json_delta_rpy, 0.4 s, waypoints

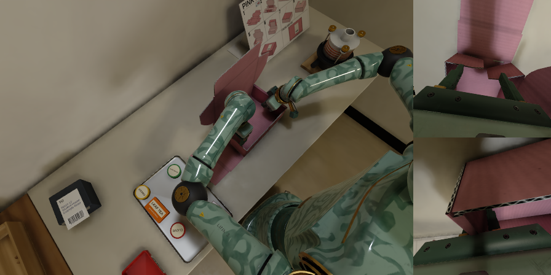R 532 -209 21, 40 0 -91, -12 99 -6, 20. L 488 27 87, 0 0 -100, 100 10 0, 80. Base. Camera 286 287 827, 32 -22 -92, -62 -79 -3

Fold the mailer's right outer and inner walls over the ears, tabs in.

{"right": {"position": {"x": 5.6, "y": 0.2, "z": 7.2}, "rotation": {"roll": 0.0, "pitch": -2.1, "yaw": 1.0}, "grip": 0.09}, "left": {"position": {"x": -2.9, "y": 0.1, "z": 12.7}, "rotation": {"roll": 0.3, "pitch": -0.1, "yaw": 0.0}, "grip": 0.74}}
